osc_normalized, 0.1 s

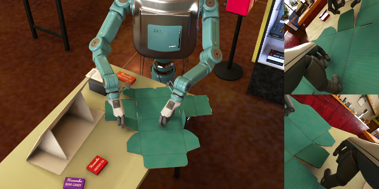R 722 -186 28, 9 8 -99, 95 28 11, 28, tips 16 17 106, 16 77 108, 6 44 74. L 677 38 7, 0 0 -100, -85 53 0, 29, tips 16 -17 107, 16 -77 107, 6 -44 74. Base. Camera 1859 26 1385, -70 -7 -71, -9 100 -1

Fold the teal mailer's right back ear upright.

[0.048, 0.015, -0.008, 0.000, 0.002, 0.049, 0.41, 0.000, 0.000, 0.000, 0.000, 0.000, 0.000, 0.000, 0.000, 0.000, -0.003, 0.001, -0.010, 0.000, 0.001, 0.058, 0.40, 0.000, 0.000, 0.000, 0.000, 0.000, 0.000, 0.000, 0.000, 0.000, 0.000, 0.000, 0.000]
